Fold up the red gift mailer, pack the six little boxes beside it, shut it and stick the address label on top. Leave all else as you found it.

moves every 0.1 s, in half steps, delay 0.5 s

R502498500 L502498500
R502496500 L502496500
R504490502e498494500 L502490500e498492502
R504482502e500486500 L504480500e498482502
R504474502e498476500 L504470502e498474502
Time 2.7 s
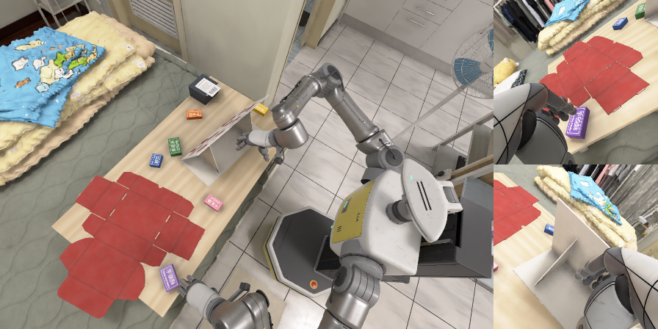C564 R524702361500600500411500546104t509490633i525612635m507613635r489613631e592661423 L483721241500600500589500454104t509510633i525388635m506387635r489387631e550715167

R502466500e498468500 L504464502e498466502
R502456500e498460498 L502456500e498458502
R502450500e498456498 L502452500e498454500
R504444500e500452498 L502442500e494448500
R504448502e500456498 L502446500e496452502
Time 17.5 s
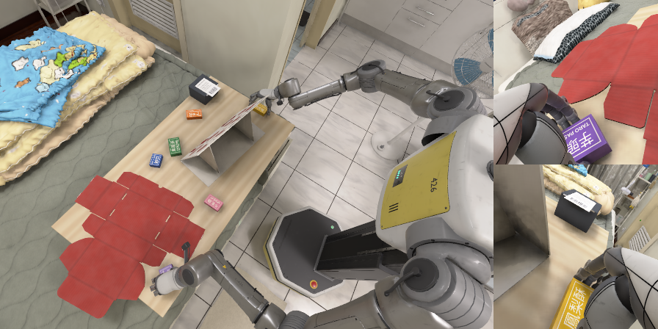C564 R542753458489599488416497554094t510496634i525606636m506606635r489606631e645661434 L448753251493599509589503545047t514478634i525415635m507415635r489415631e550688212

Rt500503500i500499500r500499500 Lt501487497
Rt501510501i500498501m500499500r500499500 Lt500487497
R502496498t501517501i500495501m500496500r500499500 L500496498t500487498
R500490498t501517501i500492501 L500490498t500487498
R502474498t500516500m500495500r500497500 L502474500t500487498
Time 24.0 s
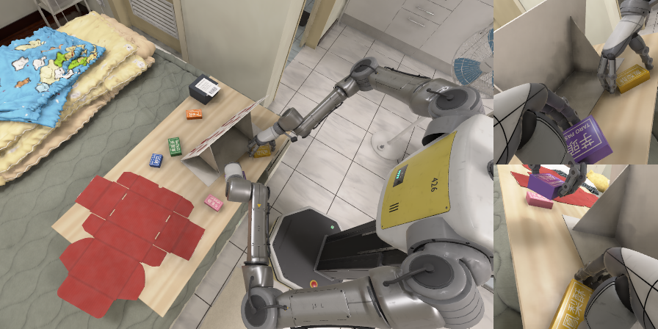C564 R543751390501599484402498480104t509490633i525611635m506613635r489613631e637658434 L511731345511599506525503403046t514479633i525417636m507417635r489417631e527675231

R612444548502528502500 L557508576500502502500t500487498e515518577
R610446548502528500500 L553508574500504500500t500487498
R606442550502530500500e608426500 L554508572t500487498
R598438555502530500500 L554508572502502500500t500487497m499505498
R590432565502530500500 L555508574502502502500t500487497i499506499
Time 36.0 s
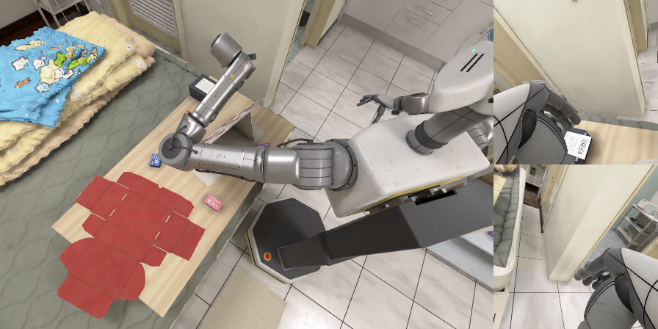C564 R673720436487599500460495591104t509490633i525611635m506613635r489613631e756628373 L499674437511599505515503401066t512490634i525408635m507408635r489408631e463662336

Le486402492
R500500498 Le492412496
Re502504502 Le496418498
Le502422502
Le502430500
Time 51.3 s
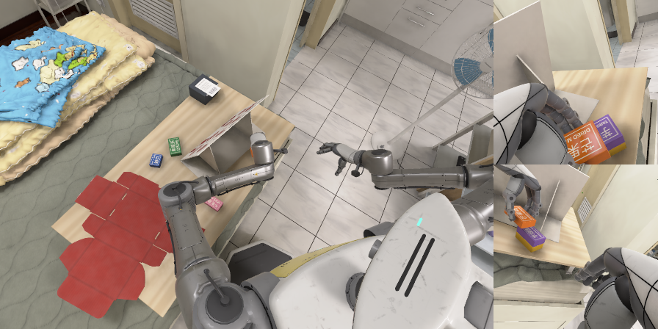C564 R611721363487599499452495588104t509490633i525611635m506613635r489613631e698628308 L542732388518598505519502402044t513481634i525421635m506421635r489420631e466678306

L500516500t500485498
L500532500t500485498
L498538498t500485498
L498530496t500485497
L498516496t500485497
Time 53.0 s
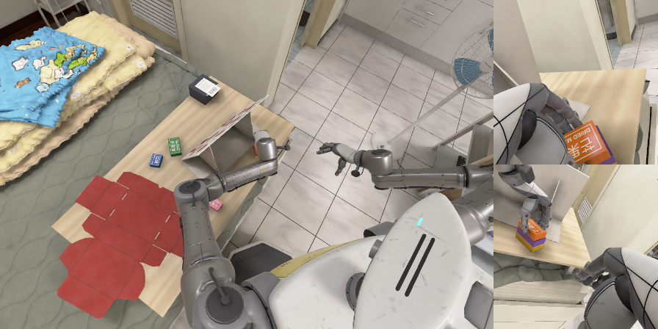C564 R611721363487599499452495588104t509490633i525611635m506613635r489613631e698628308 L544740391518598506520503402044t513481634i525421635m506420635r489420631e471682305

Lt500497500i500502500m500501500r500501500
Lt500501500i500499500m500499500r500499500
hold
Li500499500m500499500r500498500
Lt500501500i500499500m500499500
Lt500503500i500496500m500496500r500496500
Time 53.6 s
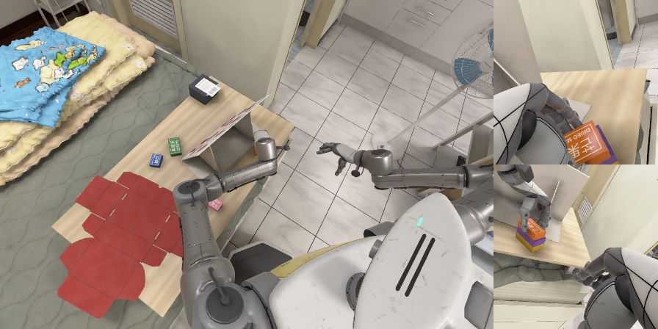C564 R611721363487599499452495588104t509490633i525611635m506613635r489613631e698628308 L543740391518598506520503402044t513481634i525421635m506420635r489420631e471682305

Lt499507500i500492500m500493500r500492500
Lt499508500i500490500m500490500r500490500
Lt499509500i500489500m500489500r500489500
Lt499509500i500489500m500489500r500489500
Lt498510500i500489500m500489500r500489500
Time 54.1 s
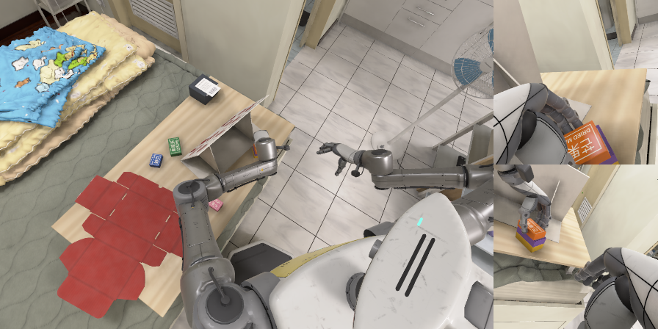C564 R611720363487599499452495588104t509490633i525611635m506613635r489613631e698628308 L543740391518598506520503402048t513483634i525419635m506419635r489418632e471682305

Lt498511499i500489500m500489500r500489500
Lt498511499i500489500m500489500r500489500
Lt499510499m500489500r500490500
Li500494499m500493500
hold
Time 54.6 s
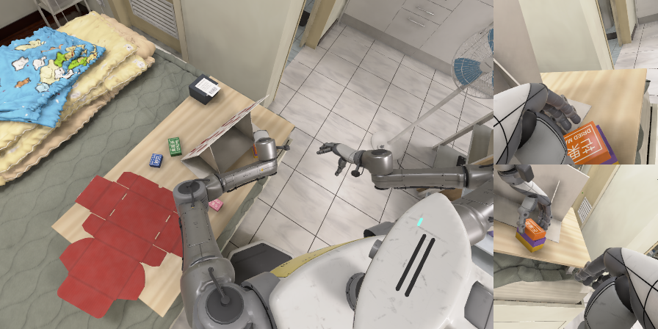C564 R611721363487599499452495588104t509490633i525611635m506613635r489613631e698628308 L543740391518598506520503402076t511495634i525403636m506403635r489402632e471682305

hold
hold
hold
L498484496
L496440492e481470515
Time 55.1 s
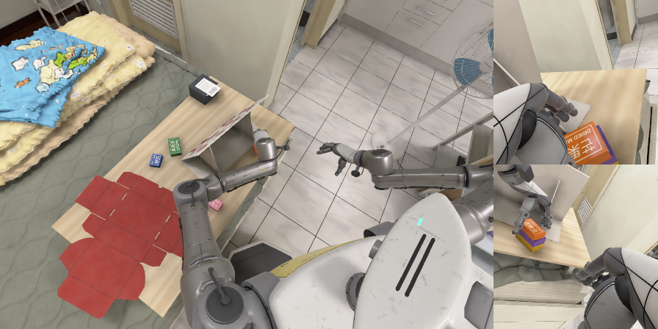C564 R611720363487599499452495588104t509490633i525611635m506613635r489613631e698628308 L543740391518598506520503402104t509510633i525388635m506387635r488387632e471682305

L487402480e461456517
L466416445500500502500e436470492
L443454408498500504500e419496463
L430484387498500504500e412510443
L428496381498500504500e412512433
L428502381498500504500e418510427
L430504381496500504500e421506423
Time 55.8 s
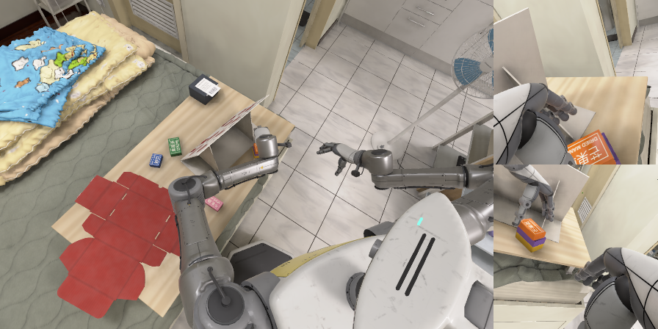C564 R611721364487599499452495588104t509490633i525611635m506613635r489613631e698628308 L542727389518598507520503402104t509510633i525388635m506387635r488387632e463676306

L428502381496500504500e423502417
L426502381498500504500e425496411
L420504387
L412504395
L395506410498502496500e414454377
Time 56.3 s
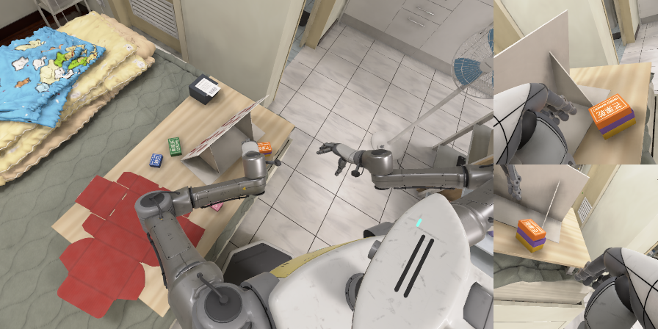C564 R610720363487599499452495588104t509490633i525611635m506613635r489613631e698628308 L524724361515599507520504402104t509510633i525387635m506387635r488387632e441679288

L382506430498502490500e411430367
L372506447500500486500e419412363
L365506461503500484500e435404366
L363506479503500484500e452402388
L364506497502500486500e469412419
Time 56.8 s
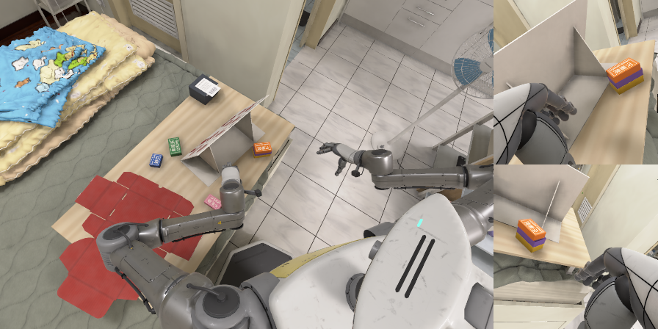C564 R611720363487599499452495588104t509490633i525611635m506613635r489613631e698628308 L504725333514599507520504402104t509510633i525387635m506387635r488387632e420675260

L369504525502498490500e481430463
L378502552502496494500e488450500
L391500576502494496500e493466534
L401498591e498480556
L410498599500496500500e501486572
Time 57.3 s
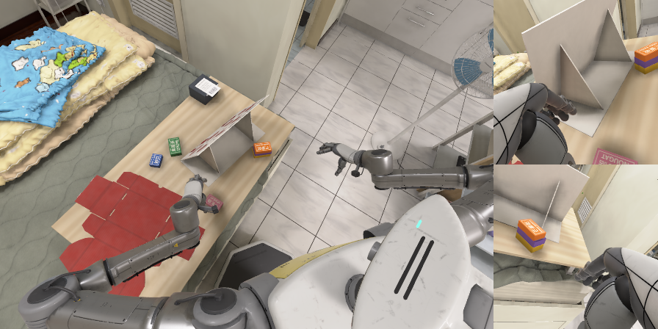C564 R610720363487599499452495588104t509490633i525611635m506613635r489613631e698628308 L471727324526596507520502402104t509510633i525387635m506387635r488387632e405652231

L422498605500494502500e505488582
L444498614e514496603
L468500623502496502500e524502617
L495500630e534506623
L515502633
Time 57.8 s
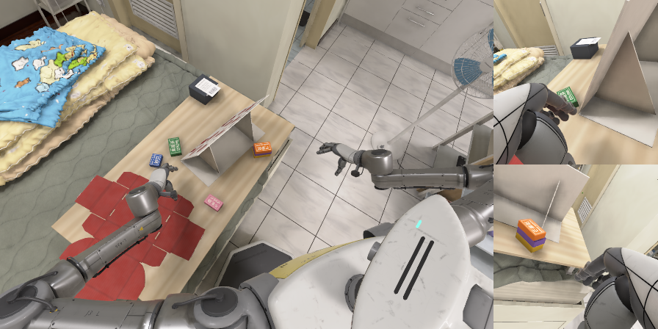C564 R610720363487599499452495588104t509490633i525611635m506613635r489613631e698628308 L443727341530595509522502402104t509510633i525387635m506387635r488387632e403643239

L527502631500498504500
L530502619
L523500573
hold
L502500498
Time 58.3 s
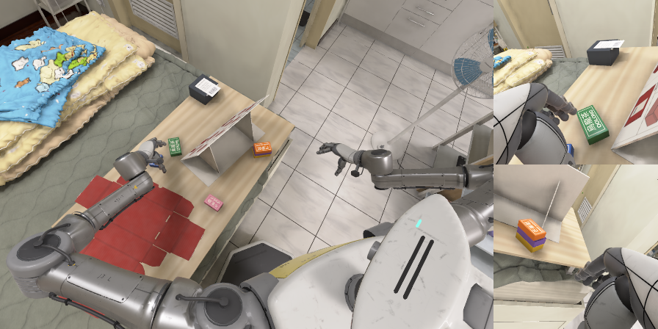C564 R610721363487599499452495588104t509490633i525611635m506613635r489613631e698628308 L433728372531595510525502403104t509510633i525387635m506387635r488387632e410642268

hold
hold
hold
hold
L502500496
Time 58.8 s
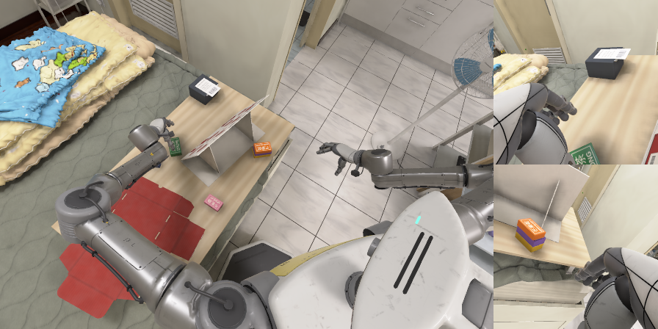C564 R611721364487599499452495588104t509490633i525611635m506613635r489613631e698628308 L437728392529595510525502403104t509510633i525387635m506387635r488387632e418642283

L504502496
hold
hold
hold
L498534502
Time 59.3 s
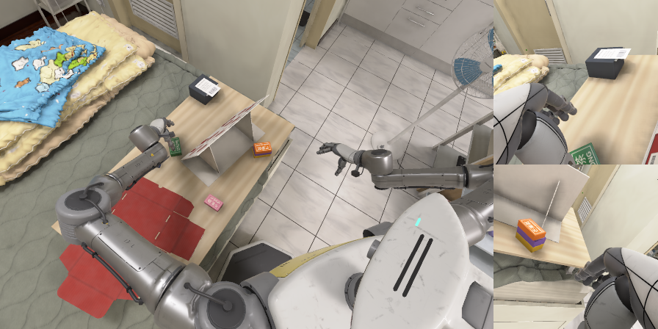C564 R611721364487599499452495588104t509490633i525611635m506613635r489613631e698628308 L437728393529595510525503403104t509510633i525387635m506387635r488387632e418643283

L494568508
L496588506
L498582504
L500576498
L500560496
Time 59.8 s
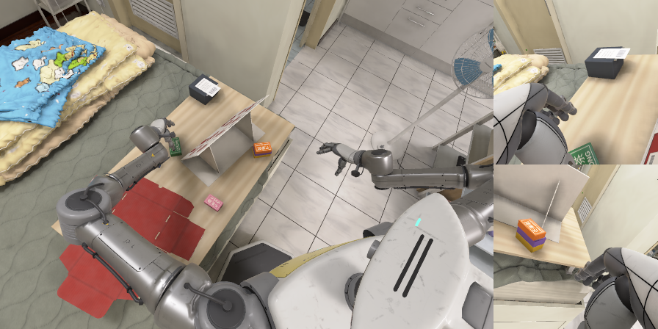C564 R610720363487599499452495588104t509490633i525611635m506613635r489613631e698628308 L438729393529595510526503403104t509510633i525387635m506387635r488387632e419645284

L500536496
hold
hold
hold
hold
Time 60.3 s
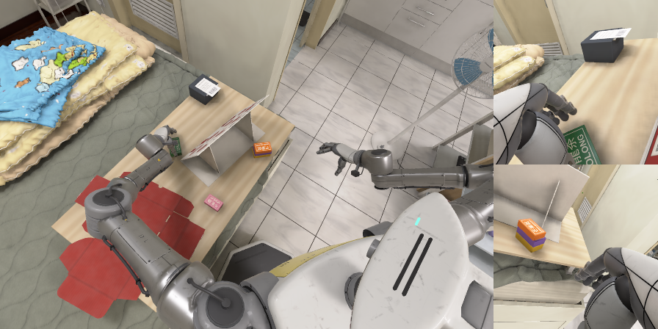C564 R610720363487599499452495588104t509490633i525611635m506613635r489613631e698628308 L437750394530595510525502403104t509510633i525387635m506387635r488387632e427658288

hold
L498496496
hold
L500496496
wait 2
Lt501496501i500504501m500502500r500501500
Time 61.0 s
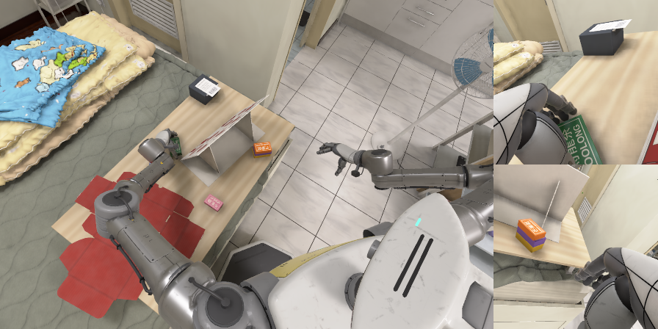C564 R611720363487599499452495588104t509490633i525611635m506613635r489613631e698628308 L437753394529595510525503403104t509510633i525387635m506387635r488387632e428660288

Lt501493501i500507501m500505500r500505500
hold
Lt501495500i500504500m500505500
Lt501496500i500503500m500505500r500504500
Lt501496500i500503500m500505500
Lt501496500i500503500m500505500r500504500
Lt500501500i500499500m500505500r500504500
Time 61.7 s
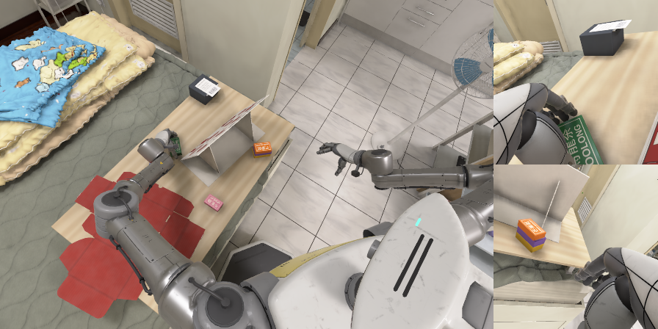C564 R610720363487599499452495588104t509490633i525611635m506613635r489613631e698628308 L437752394529595510525503403097t509505634i525393636m506391635r489390632e428660288

Lt500498500i500499500m500501500r500504500
L500498496t500492501i499503500m500501500r500505500
Lt501485501i499507501m500501500
Lt501483501i499508501m500504500r500501500
Lt500484501r500502500
Lt500484501m500505500
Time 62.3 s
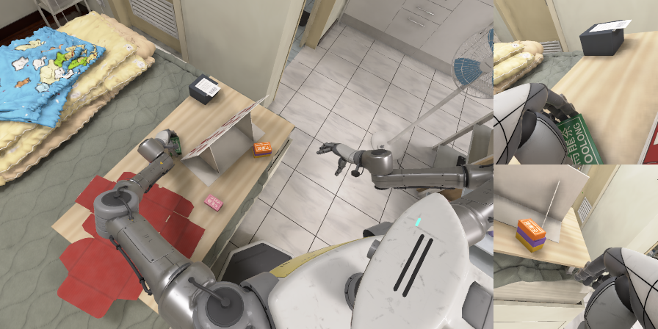C564 R610720363487599499452495588104t509490633i525611635m506613635r489613631e698628308 L437753394529595510525503403089t510502634i525396636m506398635r489397632e428660288

Lt500485501
L500496496t500485501
L500490496t500485501i500508501
L500474498t500485500
L500456494t500485500
L497436474t500485500e463456475
L488430448t500485501
